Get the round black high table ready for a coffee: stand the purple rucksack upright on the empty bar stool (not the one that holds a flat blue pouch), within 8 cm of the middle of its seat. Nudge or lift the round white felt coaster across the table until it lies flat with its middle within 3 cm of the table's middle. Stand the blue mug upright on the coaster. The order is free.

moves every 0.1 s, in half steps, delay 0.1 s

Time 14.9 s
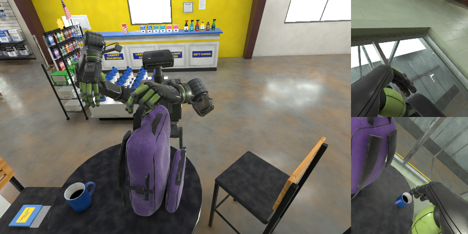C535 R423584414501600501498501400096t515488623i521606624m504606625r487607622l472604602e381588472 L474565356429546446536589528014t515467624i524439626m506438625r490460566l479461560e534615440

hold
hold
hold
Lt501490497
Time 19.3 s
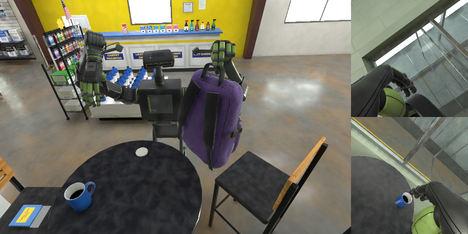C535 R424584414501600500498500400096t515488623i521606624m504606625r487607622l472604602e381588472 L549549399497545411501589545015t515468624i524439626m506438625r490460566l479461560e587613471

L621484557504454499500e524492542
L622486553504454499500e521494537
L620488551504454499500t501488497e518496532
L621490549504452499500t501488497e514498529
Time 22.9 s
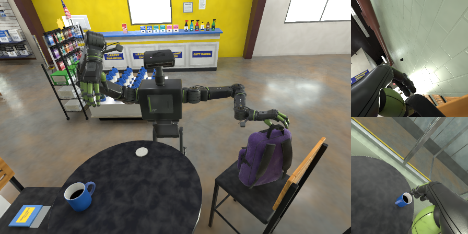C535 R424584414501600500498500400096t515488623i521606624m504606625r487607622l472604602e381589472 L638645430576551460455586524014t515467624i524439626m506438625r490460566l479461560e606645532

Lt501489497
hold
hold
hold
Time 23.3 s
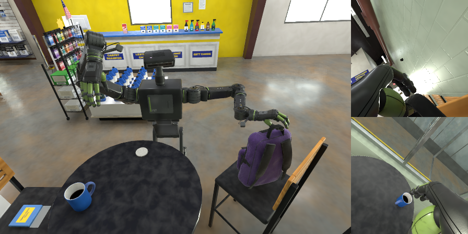C535 R424584414501600500498500400096t515488623i521606624m504606625r487607622l472604602e381589472 L638645430576551460455586524013t515467624i524439626m506438625r490460566l479461560e606645531

hold
hold
L495506505503500507500t501490498
L497522505506500511500
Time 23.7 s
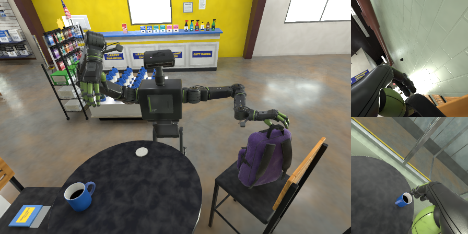C535 R424584414501600500498500400096t515488623i521606624m504606625r487607622l472604602e381589472 L638646430575552460454585524013t515467624i524439626m506438625r490460566l479461560e606645532

L497532504508500512500t501491498
L497530504506500511500
L495530503505500513500
L495528503505500513500t500496498i500494499m500494500
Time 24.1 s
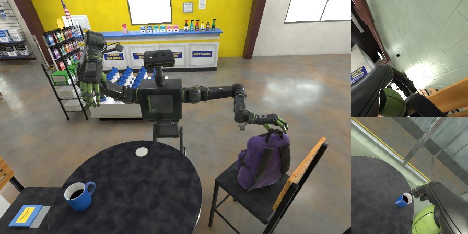C535 R424584414501600500498500400096t515488623i521606624m504606625r487607622l472604602e381589472 L639656430572558462448581527014t515467624i524439626m506438625r490460566l479461560e606644531

L495518495506506509500t499507499i500485499m500486500
L497510483505512507500t499511500i500486500m500487500
L503508474503518507500t499513500
L504506468503522505500t500510501e498508498
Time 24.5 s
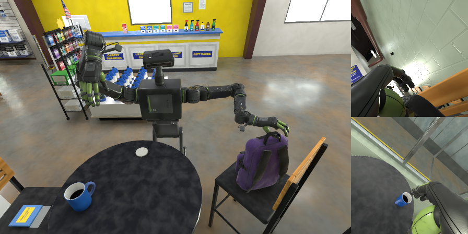C535 R423584415501600500498500400096t515488623i521606624m504606625r487607622l472604602e381589471 L638658426566562457448578533037t514477624i524425625m506425625r490460566l479461560e606644531

L505502466504522503500
L503498466502522502500t501504501
L501496465500522500500
L500496467500522500500t501500500
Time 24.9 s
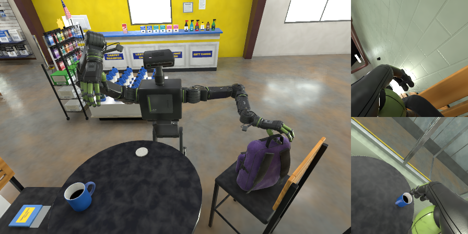C535 R424584414501600500498500400096t515488623i521606624m504606625r487607622l472604602e381589471 L639659417556564447454577544045t515484625i524424626m506424625r490460566l479461560e606645530

L500496467500522500500t500499500
L502496468500522502500
L502496470500520502500
L501496476500516500500
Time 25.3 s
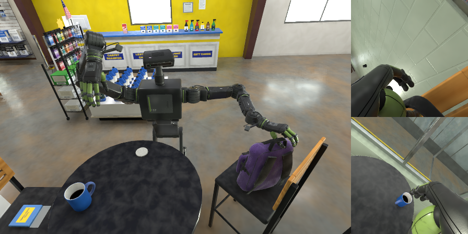C535 R424584415501600500498500400096t515488623i521606624m504606625r487607622l472604602e381589471 L640659409547564440460577551044t515483625i524424626m506424625r490460566l479461560e606644528

L500496482500512500500
L500496490498508500500
L498496502
L496496509
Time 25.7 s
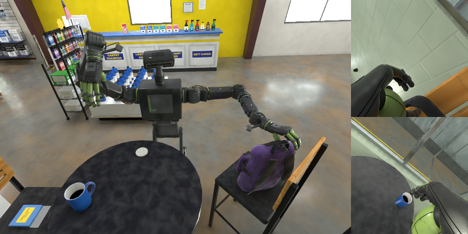C535 R424584414501600500498500400096t515488623i521606624m504606625r487607622l472604602e381589471 L640659407544564437463577552044t515483625i524424626m506424625r490460566l479461560e607644527

L496496511
L496496509
L496496509
L496496511
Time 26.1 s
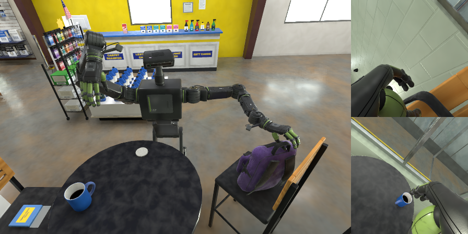C535 R424584415501600500498500400096t515488623i521606624m504606625r487607622l472604602e381589471 L640659409544564437463577552044t515483625i524424626m506424625r490460566l479461560e606644528

L496496511
L496496511
L496498511
L496498509
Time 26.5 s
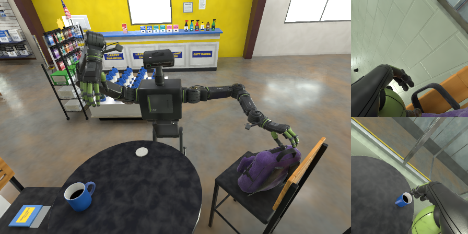C535 R424584415501600500498500400096t515488623i521606624m504606625r487607622l472604602e381589471 L639659411544564437463577552044t515483625i524424626m506424625r490460566l479461560e606644530

L494496509
L494496509
L496496511
L496496511
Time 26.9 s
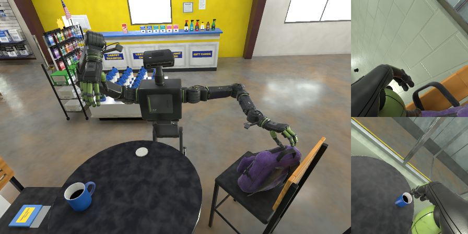C535 R424584414501600500498500400096t515488623i521606624m504606625r487607622l472604602e381589471 L638659412544564437463577552044t515483625i524424626m506424625r490460566l479461560e606644532

L496496511
L496498509
L496498509
L496498509
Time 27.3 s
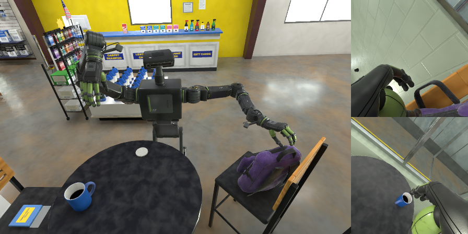C535 R424584415501600500498500400096t515488623i521606624m504606625r487607622l472604602e381589471 L638659414544564437463577552044t515483625i524424626m506424625r490460566l479461560e605644534

L496496507
hold
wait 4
L495496503
hold
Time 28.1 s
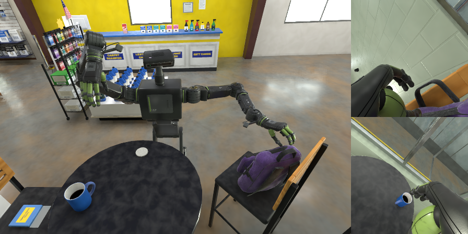C535 R424584414501600500498500400096t515488623i521606624m504606625r487607622l472604602e381589471 L638659415544564437463577552044t515483625i524424626m506424625r490460566l479461560e605644535

L496496501
hold
hold
L499496496505504503500
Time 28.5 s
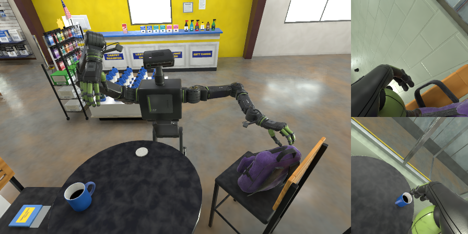C535 R424584414501600500498500400096t515488623i521606624m504606625r487607622l472604602e381589471 L637659414544564437463577553044t515483625i524424626m506424625r490460566l479461560e605644534

L499494485511510504500
L501492476515516507500
L500492467516520509500
L501490465518520510500
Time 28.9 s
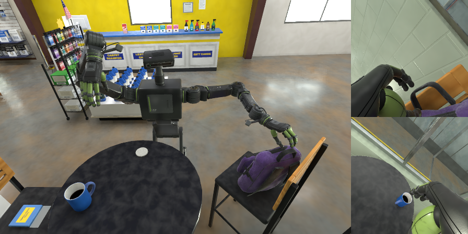C535 R424584415501600500498500400096t515488623i521606624m504606625r487607622l472604602e381589471 L638658409534573440466569564044t515483625i524424626m506424625r490460566l479461560e606640530

L499490467516518509500
L498496469513516509500
L501504474509512506500
L502512478505508503500
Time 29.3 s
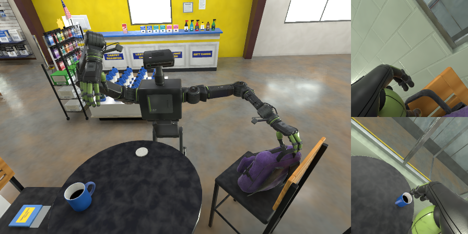C535 R424584414501600500498500400096t515488623i521606624m504606625r487607622l472604602e381589471 L638659402522580445470560574044t515483625i524424626m506424625r490460566l479461560e607637522

L504518480504504501500t500494500i500506500m500506500
L506516483502502500500t500488500i500512500m500512500
L503512486t500488500i500513500m500512500
L499506494t500497499i500502499m500501499
